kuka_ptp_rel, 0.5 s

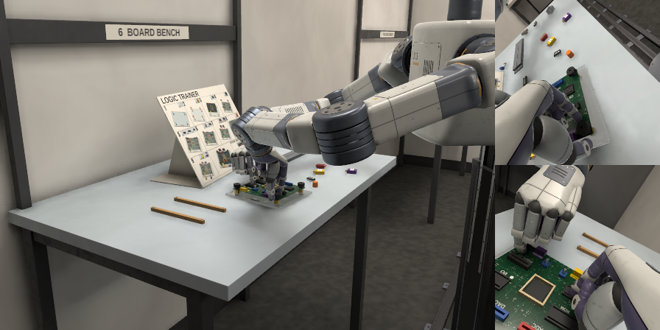R joints 36 51 -48 94 103 -49 -39, 523 -167 34, -7 37 -93, 54 80 28, 0, tips 21 44 80, 17 50 125, 6 43 75, -10 40 66, -22 39 60. L joints 71 16 -88 80 107 -66 -67, 468 -56 37, 0 0 -100, 53 85 0, 16, tips 15 -25 124, 15 -68 126, 6 -44 73, -10 -41 65, -21 -39 59. Torso joints 675. Base. Camera 573 1092 433, -3 -96 -27, -100 3 0

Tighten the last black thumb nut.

R: PTP_REL {A1 3.71, A2 2.46, A3 1.09, A4 5.03, A5 -0.79, A6 -2.83, A7 6.85}
R: SET_index({index_x 0.6, index_y -2.9, index_z -0.4})
L: PTP_REL {A1 0.04, A2 0.35, A3 -0.06, A4 0.78, A5 -0.21, A6 0.26, A7 0.38}
L: GRIP(15.7)
